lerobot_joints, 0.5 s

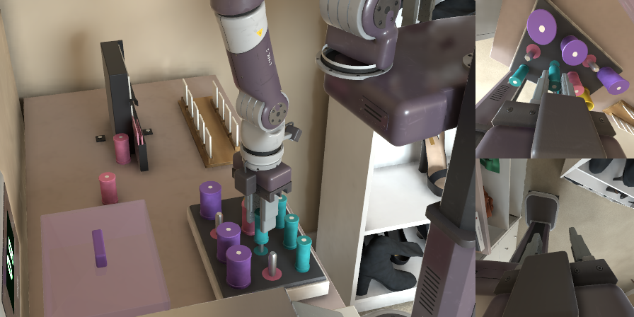R joints -20 -8 29 134 0 26 0, 257 -114 1077, -1 0 -100, 34 -94 0, 56. L joints 104 32 39 124 1 -15 -1, 9 388 895, 0 -1 -100, 97 24 0, 25. Torso joints 814. Base. Camera -773 819 1616, 75 -37 -56, -44 -90 0
{"right_j1.pos": -20.4, "right_j2.pos": -8.0, "right_j3.pos": 28.9, "right_j4.pos": 133.9, "right_j5.pos": 0.3, "right_j6.pos": 25.7, "right_j7.pos": 0.1, "right_grip.pos": 60, "left_j1.pos": 103.9, "left_j2.pos": 32.2, "left_j3.pos": 39.2, "left_j4.pos": 124.0, "left_j5.pos": 1.2, "left_j6.pos": -15.0, "left_j7.pos": -1.1, "left_grip.pos": 27, "t1.pos": 813.8, "forward.pos": 0.0, "left.pos": 0.0, "turn_left.pos": 0.0}

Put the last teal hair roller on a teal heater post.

{"right_j1.pos": -20.4, "right_j2.pos": -7.9, "right_j3.pos": 28.9, "right_j4.pos": 133.8, "right_j5.pos": 0.2, "right_j6.pos": 25.7, "right_j7.pos": 0.2, "right_grip.pos": 60, "left_j1.pos": 103.8, "left_j2.pos": 37.0, "left_j3.pos": 41.1, "left_j4.pos": 120.0, "left_j5.pos": 0.8, "left_j6.pos": -17.5, "left_j7.pos": -0.5, "left_grip.pos": 43, "t1.pos": 813.8, "forward.pos": 0.1, "left.pos": 0.1, "turn_left.pos": 0.0}
